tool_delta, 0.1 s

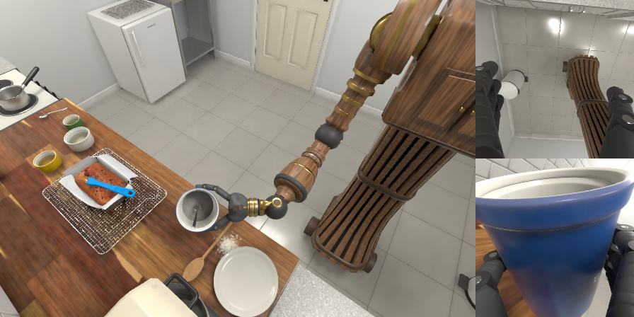R -126 691 362, -100 -2 -1, 0 -54 84, 111, tips 0 -64 146, 23 64 148, 0 64 148, -23 65 147. L 694 438 28, 0 100 0, -80 0 60, 126, tips 0 76 145, 23 -74 147, 0 -74 147, -23 -74 147. Camera 835, -1 78 63, 100 2 0

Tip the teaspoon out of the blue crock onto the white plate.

R515481479508511479485t500533501i500485502m500485502r500485502 L499499500500500500500
